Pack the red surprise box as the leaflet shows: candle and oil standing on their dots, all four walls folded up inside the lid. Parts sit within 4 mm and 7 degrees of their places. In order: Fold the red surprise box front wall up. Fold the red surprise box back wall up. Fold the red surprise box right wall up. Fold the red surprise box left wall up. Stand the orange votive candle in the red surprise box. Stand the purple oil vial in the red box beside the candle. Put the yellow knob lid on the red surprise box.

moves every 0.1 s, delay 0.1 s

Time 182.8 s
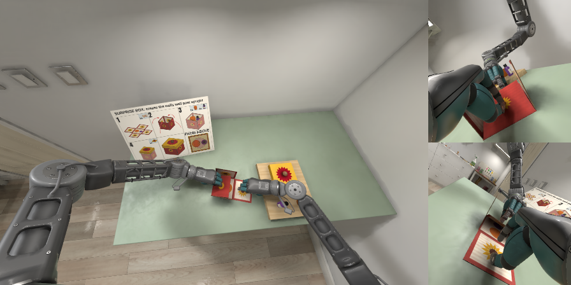C562 R535677280461592508410460518014t516528623i515570625m506543574r490540566e610631193 L504676288561579488423562514000t516456620i517447621m506457569r490459561e397595270 E500562

L493503498t499511504
Rt494472501 Lt500498499i500502499
Lt500503501i500501500
hold
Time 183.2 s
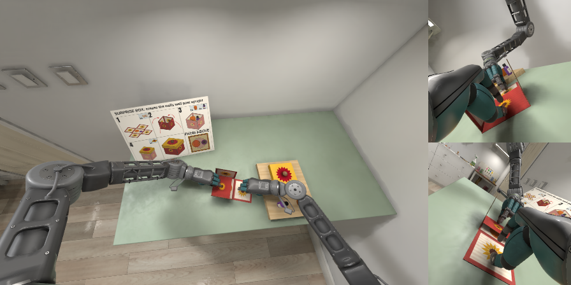C562 R535677280461592508410460518014t516528623i515570625m506543574r490540566e610631193 L502676288560579488423562514000t515462623i516441625m506457574r490459566e396595269 E500562

Lt500505502i500498501
hold
Rt494472502 Lt500504501
L499502499
L499505499
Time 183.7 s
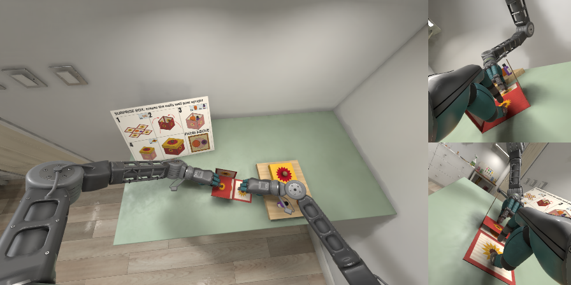C562 R535678280461592508410460518014t516527623i515570625m506543574r490540566e610631193 L502676288560579488423562514001t515464624i516439626m506457574r490459566e396595269 E500562

L499506499
L499507498t499505502
hold
Lt498508503
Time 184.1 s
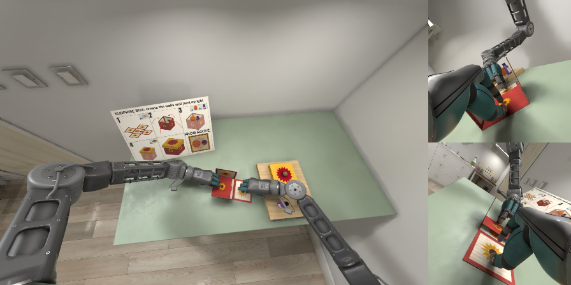C562 R535677280461592508410460518015t517527623i515570625m506543574r490540566e610631193 L502677288560579488422562514000t516460623i516439626m506457574r490459566e397595269 E500562

Rt493473501 Lt498510503
R499516496 Lt497511503
Lt497512503
R499508496 L502506497t497513503
R499495497 L502507497t497514503
R504490495500500497500t494473501 Lt497515503
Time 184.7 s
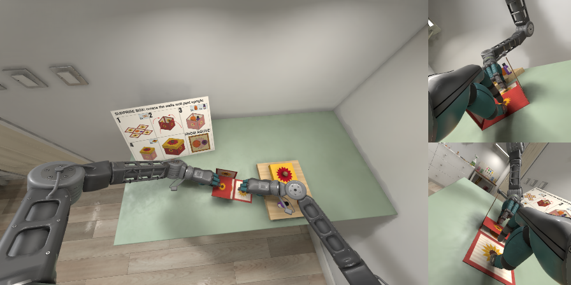C562 R534676279461592507410460518022t513519625i515570625m506543574r490540566e611631193 L502677288560579488423562514000t516459623i516439626m506457574r490459566e397595269 E500562

R515494491499500489500 L502507498t497517503
R519501489498500488500t500497500 Lt497519503
R518505491498500493500t504517500 Lt497519503
R513505495t505522500 Lt496520503
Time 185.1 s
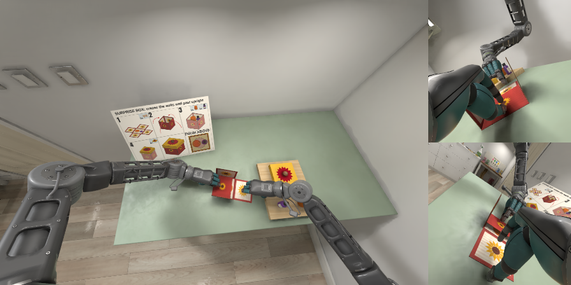C562 R540675276472596506406472519040t510501625i515570625m506543574r490540566e616627193 L502677288561579488423562514000t516460623i516439626m506457574r490459566e397595269 E500562

R507503497t504519499 Lt496521504
L501508498t496522504
Lt496523504
Lt496524504
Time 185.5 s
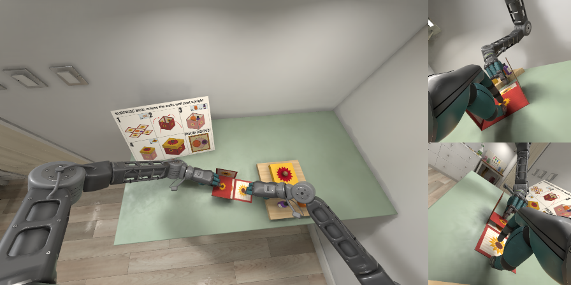C562 R542676275473596505406472519019t515523624i515570625m506543574r490540566e617625192 L502677288561579488423562514000t515460623i516439626m506457574r490459566e397595269 E500562

Lt496525504
hold
R501501499 Lt496526503
Lt496527503
L501508498t496528503
hold
Lt496528503
Lt496528503
R500503499 L500508498
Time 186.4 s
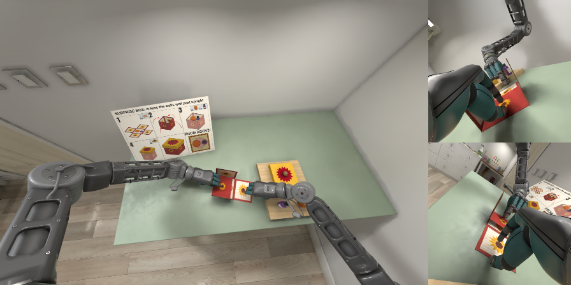C562 R542676275473596505406472519018t515523624i515570625m506543574r490540566e617625192 L502677288561578488423562514000t515463623i516439626m506457574r490459566e397595269 E500562

R500505499 Lt496528503
R500507499
R501507499
R500500499 L499508499t497528503
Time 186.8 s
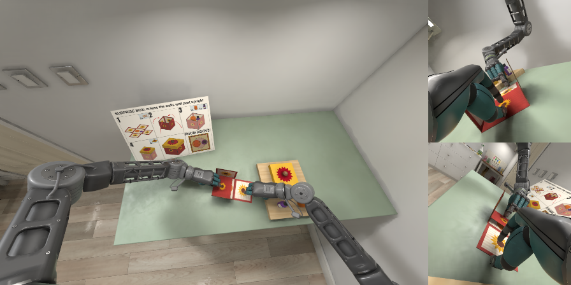C562 R543678275473596505406472519017t515524624i515570625m506543574r490540566e616626192 L502677288561578488423562514001t515464623i516439626m506457574r490459566e397595269 E500562

hold
hold
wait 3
Lt497527503
R495500500
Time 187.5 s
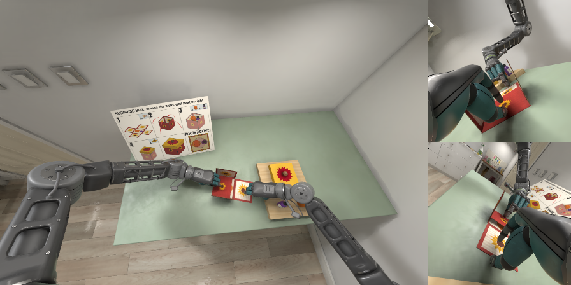C562 R542678275473596505406472519018t515524624i515570625m506543574r490540566e617626192 L502676288561578488423562514001t515464624i516439626m506457574r490459566e397595269 E500562

R490500501
R489500501 L499508498t496526503
R493500501
R497501500
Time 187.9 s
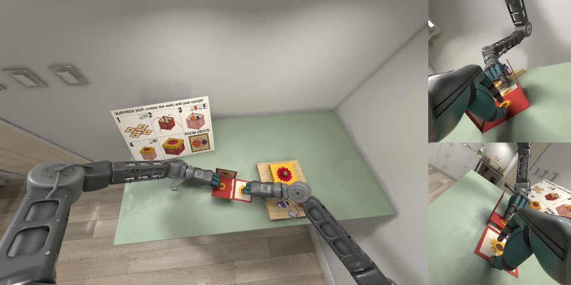C562 R539677276473596505406472519020t515522624i515570625m506543574r490540566e615627193 L502676288561578488423562514002t515465624i516439626m506457574r490459566e397595269 E500562

Rt500503500
L499508499t497524502
Rt499504500
hold
R498501499t499505499
R497501499 Lt497523502
R497500500 Lt496522502
R497499500t499506499 Lt496522503
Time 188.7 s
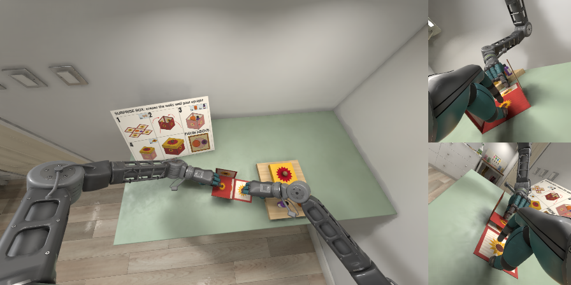C562 R539677276473596505406473519020t515521625i515570625m506543574r490540566e615627193 L502676288561579488423562514003t515465624i516439626m506457574r490459566e397595269 E500562

R497497500
R497495499t500507499 Lt497521503
R499491499t501499500
R500487500
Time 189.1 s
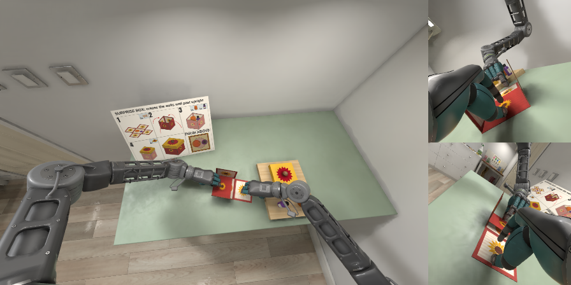C562 R538676276473596505406472519015t514527624i515570625m506543574r490540566e616627193 L502676288561579488423562514002t515464624i516439626m506457574r490459566e397595269 E500562

R498484500t500497501 Lt497521502
R496481500500500501500
R495479500501500504500
R493478501502500509500
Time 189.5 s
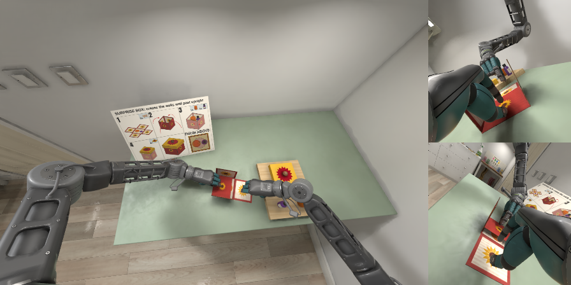C562 R537670276472596505406472519018t515524624i515570625m506543574r490540566e617626194 L502676288561579488423562514002t515464624i516439626m506457574r490459566e397595269 E500562

R489479501503500514500
R487480502503500516500 L499508499t497520503
R488485501503500515500
R491489502502500513500
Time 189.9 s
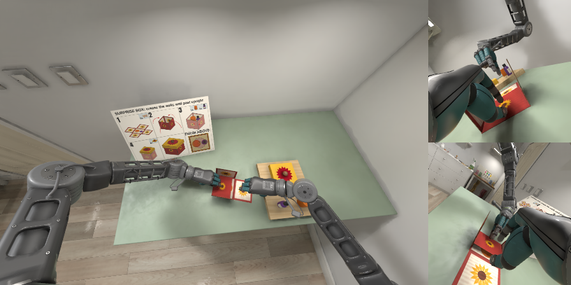C562 R532660277455589509413454517018t515524625i515570625m506543574r490540566e614628191 L502677288561579488423562514001t515464624i516439626m506457574r490459566e397595269 E500562

R492493501502500512500
R491494501502500510500
R486497499501500507500
R479501497501500504500
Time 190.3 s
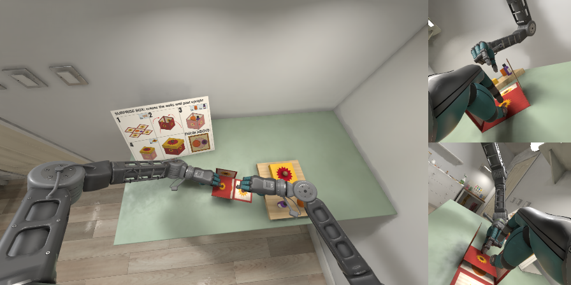C562 R529657278442581512421441516018t515524625i515570625m506543574r490540566e610631190 L502677288561579488423562514001t515464624i516439626m506457574r490459566e397595269 E500562

R472506497
R468509498 L499507498
R470512501
R475515501
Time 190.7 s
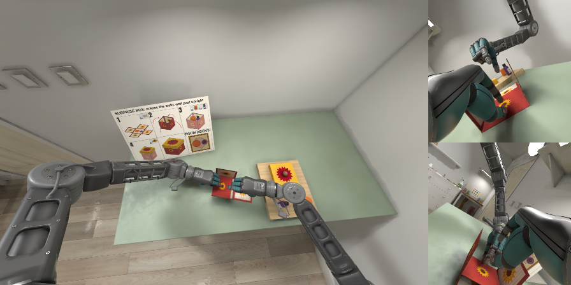C562 R516659277440579512423438515018t515524625i515570625m506543574r490540566e603636192 L502677288561579488423562514001t515464624i516439626m506457574r490459566e397595269 E500562

R479516502 L499508499
R483516502
R490510501
hold
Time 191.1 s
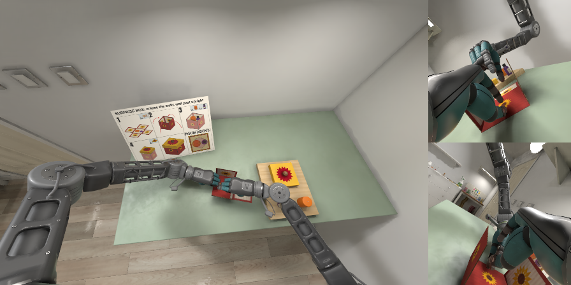C562 R509664278440579512423438515018t515524625i515570625m506543574r490540566e599639193 L502677288561579488423562514000t515463623i516439626m506457574r490459566e397595269 E500562

hold
hold
R514488503499500499500
R530478504499500497500 Lt497522504
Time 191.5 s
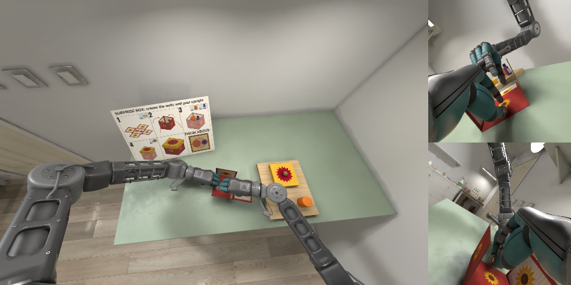C562 R508665278440579512423438515018t515524625i515570625m506543574r490540566e598639193 L502677288561579488423562514000t515463623i516439626m506457574r490459566e397595269 E500562

R547484501498500488500
R555501494496500479500 Lt497523504
R556519491495500476500e536472498
R550530490495500479500
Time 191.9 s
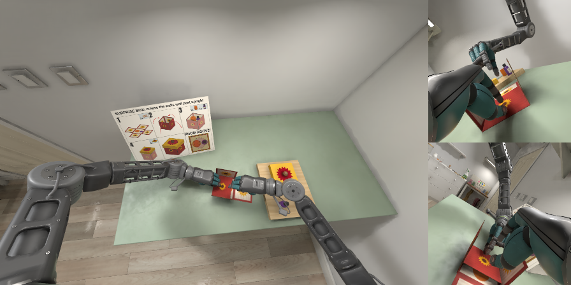C562 R528662278457590509412456517018t515524625i515570625m506543574r490540566e614628194 L502677288561578488423562514000t516462624i516439626m506457574r490459566e397595269 E500562

R536536492497500486500 Lt496524502
R523532495498500493500 L500508498
R511520497499500497500
R504508498
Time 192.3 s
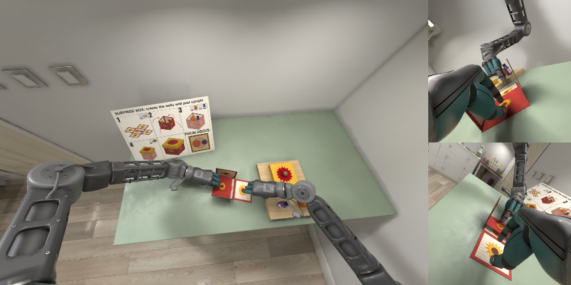C562 R541674276472596506406471519018t515524625i515570625m506543574r490540566e617625192 L502677288561579488423562514000t515463624i516439626m506457574r490459566e397595269 E500562

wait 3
Lt496524502
R499500500
hold
R499500500 Lt497524503
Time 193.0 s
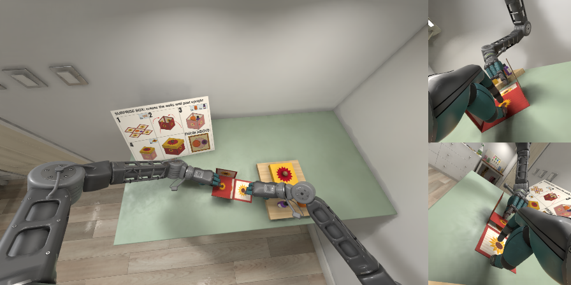C562 R542676275473596505406473519018t515524625i515570625m506543574r490540566e617625192 L502677288561578488423562514001t515464623i516439626m506457574r490459566e397595269 E500562

hold
Lt497523504
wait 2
R500502499
R500504499
R500506499
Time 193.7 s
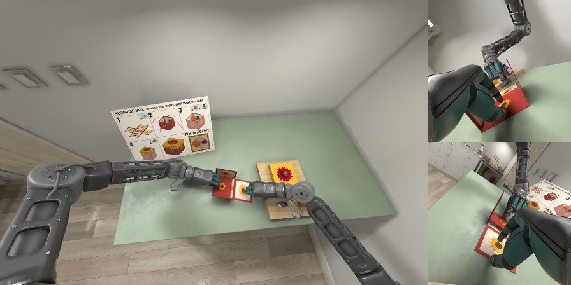C562 R542676275473596505406473519018t515524625i515570625m506543574r490540566e617625192 L502677288561578488423562514001t515464624i516439626m506457574r490459566e397595269 E500562

R500506500
R500506500
R500500499
Rt500499500 Lt497523503
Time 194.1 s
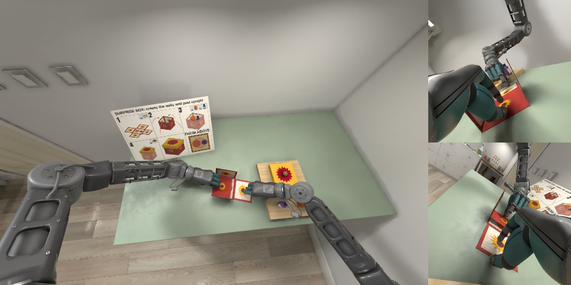C562 R542678276473596505406473519017t515525624i515570625m506543574r490540566e617626192 L502677288561578488423562514001t515464624i516439626m506457574r490459566e397595269 E500562

hold
Rt500499500
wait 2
R499500500
R494500501
R490500501
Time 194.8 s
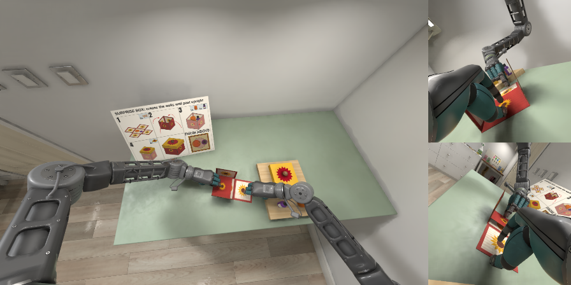C562 R542678275473596505406473519018t515524624i515570625m506543574r490540566e617626192 L502677288561578488423562514001t515464624i516439626m506457574r490459566e397595269 E500562

R490500501
R494501500
R496501500
Rt500504499
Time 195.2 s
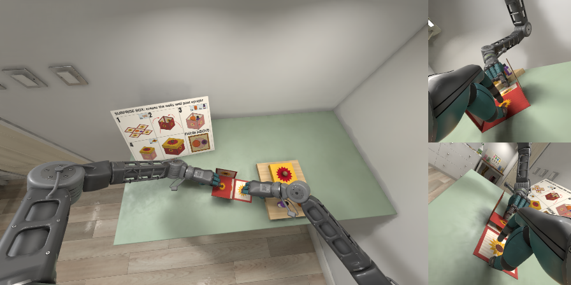C562 R539677276474596505406473519022t515520625i515570625m506543574r490540566e615627194 L502677288561579488423562514001t515464624i516439626m506457574r490459566e397595269 E500562

Rt500505499
Rt500506499
Rt500507499
Rt500508499
R497501499t500509499
R496500500t500510499
R496499500
R496497500t500512498 Lt497522503
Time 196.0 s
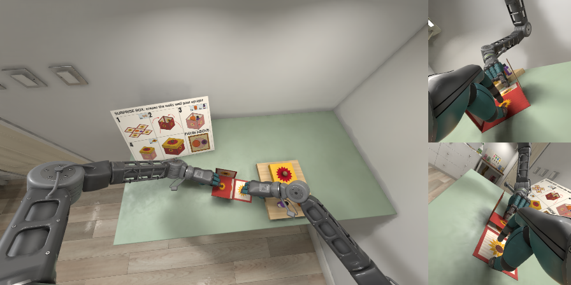C562 R538677276474596505406473519022t515519625i515570625m506543574r490540566e615627194 L502677288561579488423562514001t516464624i516439626m506457574r490459566e397595269 E500562

R497495499t500512498
R499491499t500499500 Lt497522504
R500487499t500494501
R498484500
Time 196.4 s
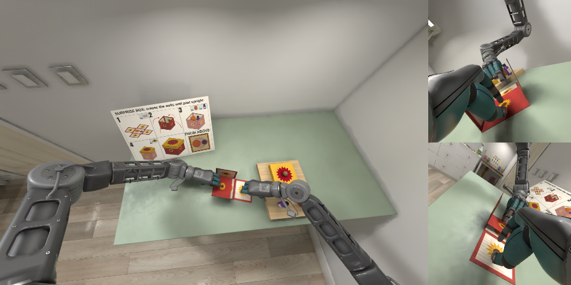C562 R537674276473596505406473519013t515529623i515570625m506543574r490540566e616627194 L502677288561579488423562514000t515463624i516439626m506457574r490459566e397595269 E500562

R497482500501500501500
R495479501501500505500 Lt497524502
R493478500501500509500
R490478501502500514500
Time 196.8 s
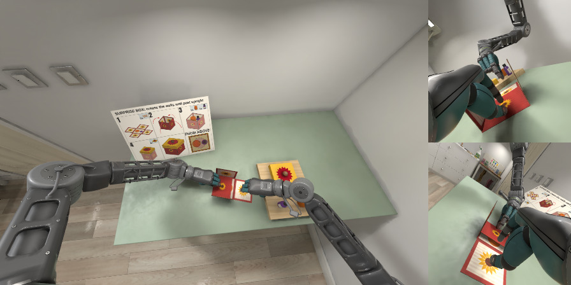C562 R536666277469595506407468519018t515524624i515570625m506543574r490540566e617626195 L502676288561579488423562514000t515463625i516439626m506457574r490459566e397595269 E500562

R487480501503500516500
R488485502503500515500
R490490501503500513500
R492492501503500512500
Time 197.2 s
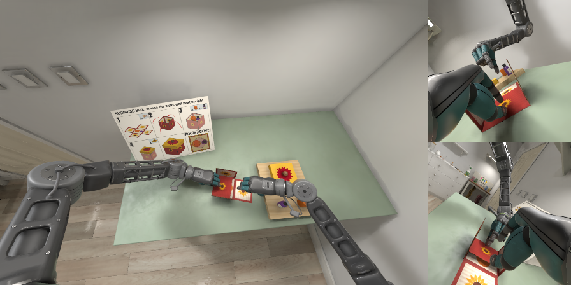C562 R530658278451586510415450517018t515524624i515570625m506543574r490540566e614628192 L502677288561579488423562514000t515463624i516439626m506457574r490459566e397595269 E500562

R492494500502500510500 Lt497524502
R486497499501500507500
R479501498500500504500
R472506498
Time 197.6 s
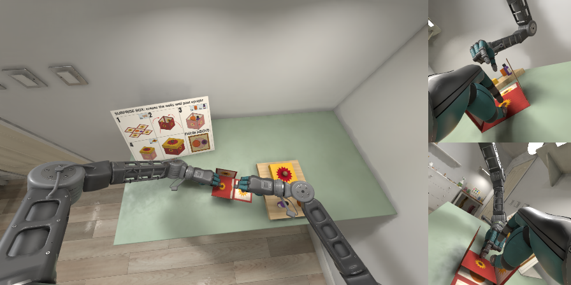C562 R525656278440579512422439516018t515524624i515570625m506543574r490540566e609632190 L502677288561578488423562514001t515464623i516439626m506457574r490459566e397595269 E500562

R468509498
R470513499 Lt497523504
R474515501
R479516502 L499508498
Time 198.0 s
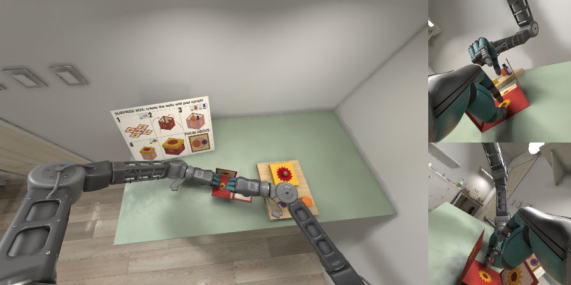C562 R512661278440579512423439516018t515524624i515570625m506543574r490540566e602637193 L502677288561578488423562514001t515464623i516439626m506457574r490459566e397595269 E500562

R483515502
R490510501
hold
hold
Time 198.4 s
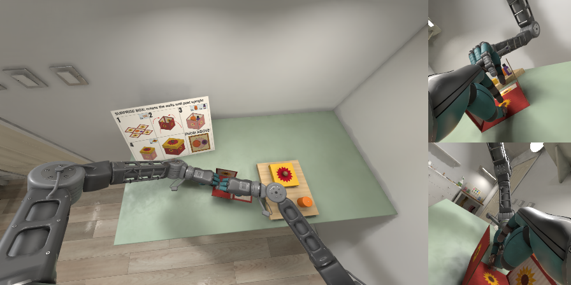C562 R507665279440579512423439516018t515524624i515570625m506543574r490540566e598639194 L502677288561579488423562514000t515463624i516439626m506457574r490459566e397595269 E500562

hold
hold
hold
R501500499
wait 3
R514489502500500499500
R530479503500500497500
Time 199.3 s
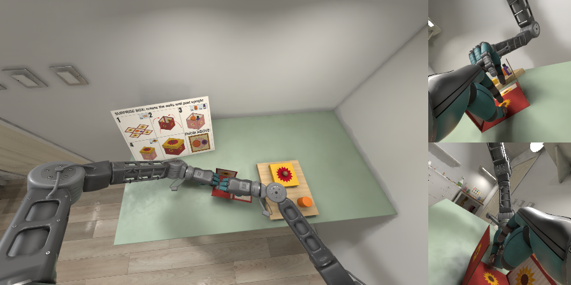C562 R507665279440579512423439516018t515524624i515570625m506543574r490540566e598639194 L502677288561579488423562514000t515463624i516439626m506457574r490459566e397595269 E500562

R547484500498500488500 L500508499
R555501494496500479500 Lt498525503
R556519491495500476500e536472499
R550530491495500479500
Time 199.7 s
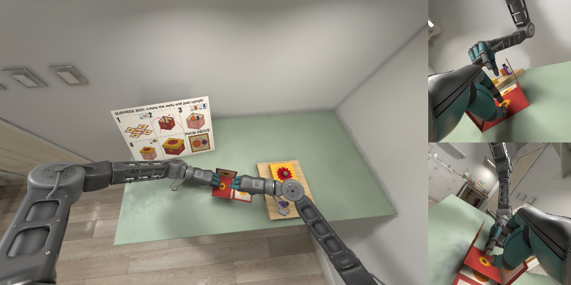C562 R524661279453588510414452517018t515524624i515570625m506543574r490540566e611631194 L502677288561578488423562514000t515463624i516439626m506457574r490459566e397595269 E500562

R536535492497500486500
R523532494498500493500
R511521497499500497500
hold
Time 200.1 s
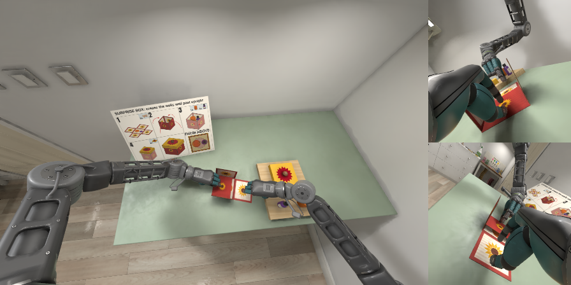C562 R541673276472596506406471519018t515524624i515570625m506543574r490540566e618625192 L502677288561578488423562514000t516463623i516439626m506457574r490459566e397595269 E500562

hold
hold
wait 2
R500502499
R500504499
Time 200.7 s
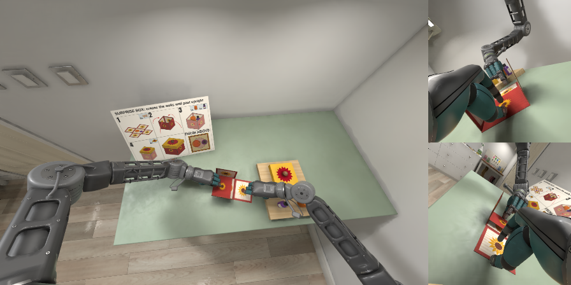C562 R542675275473596505406473519018t515524624i515570625m506543574r490540566e618625192 L502677288561578488423562514000t515463623i516439626m506457574r490459566e397595269 E500562

R500506499
R500506499
R500506499
R500506499 Lt497525504
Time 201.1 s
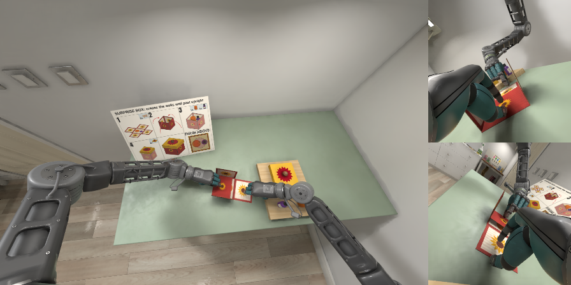C562 R542677275473596505406473519018t515524624i515570625m506543574r490540566e617625192 L502677288561578488423562514000t515463623i516439626m506457574r490459566e397595269 E500562

R500500499
L499508498
hold
hold
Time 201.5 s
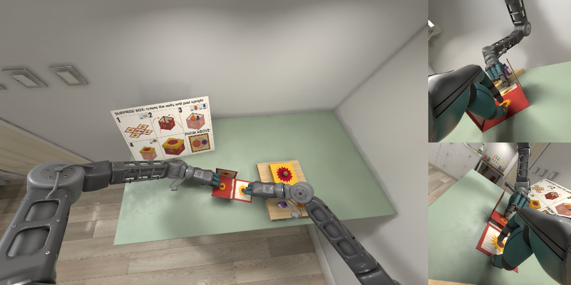C562 R542678275473596505406473519017t515524624i515570625m506543574r490540566e617625192 L502676288561579488423562514000t516463625i516439626m506457574r490459566e397595269 E500562

hold
Rt500499500 Lt497526502
R498500499
R493500500 Lt496526501
R489500501 L500508498
R490500501
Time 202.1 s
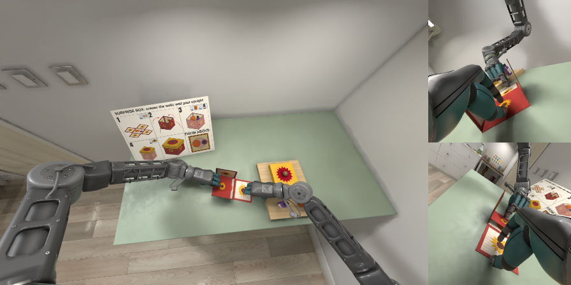C562 R540678276473596505406473519018t515524624i515570625m506543574r490540566e617626193 L502676288561578488423562514001t515464624i516439626m506457574r490459566e397595269 E500562

R494501500
Rt500503500 Lt497524503
Rt500505500 Lt497523503
Rt500507500
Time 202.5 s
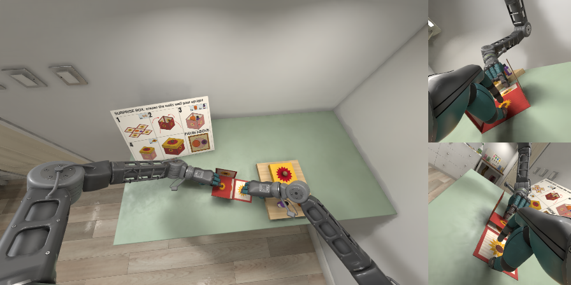C562 R538677276474596505406473519022t515519625i515570625m506543574r490540566e616627194 L502676288561579488423562514002t515465623i516439626m506457574r490459566e397595269 E500562

Lt497522503
Rt500508499
R497502500t500509499 Lt497521503
R496501500t500510498
R495501500
R495500500t500512498 Lt497520504
R495499500t500513498
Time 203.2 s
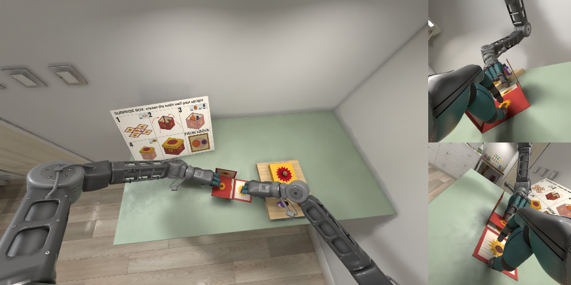C562 R538677276474596505405474519024t515518625i515570625m506543574r490540566e616627194 L502676288561579488423562514002t515465623i516439626m506457574r490459566e397595269 E500562

R496497499t500514498
R499494499t500501500 Lt497521503
R501489499t500495501
R499485500t500493501
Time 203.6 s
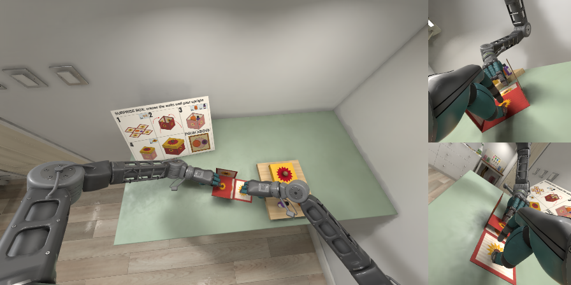C562 R537674276473596505406473519013t515529624i515570625m506543574r490540566e616627195 L502676288561579488423562514000t515463624i516439626m506457574r490459566e397595269 E500562

R497483500500500501500
R496481500501500503500
R494479500501500506500
R492478500502500510500
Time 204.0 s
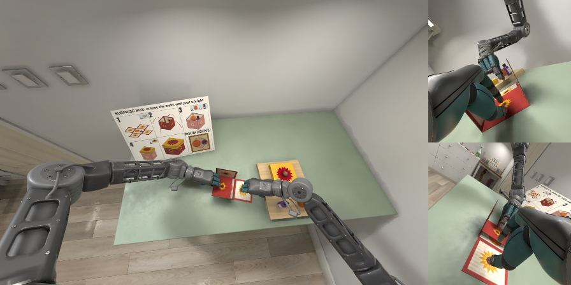C562 R536668277471595506406470519018t515524624i515570625m506543574r490540566e617626195 L502676288561579488423562514000t515463624i516439626m506457574r490459566e397595269 E500562

R488478502503500515500
R488481502503500517500
R490487502503500515500 Lt497522502
R492492501502500512500
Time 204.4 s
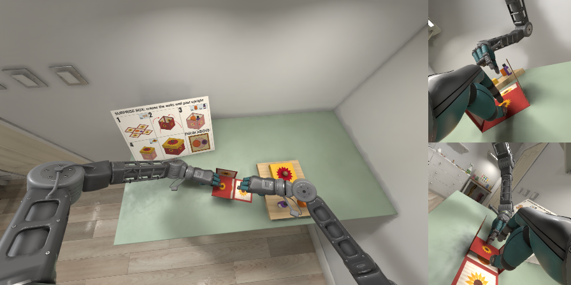C562 R530659278452587510414451517018t515524624i515570625m506543574r490540566e615628193 L502676288561579488423562514000t515463624i516439626m506457574r490459566e397595269 E500562

R492493501502500511500 Lt497523502
R489495500502500509500
R483498498501499506500 Lt497522503
R476503497 Lt497522504
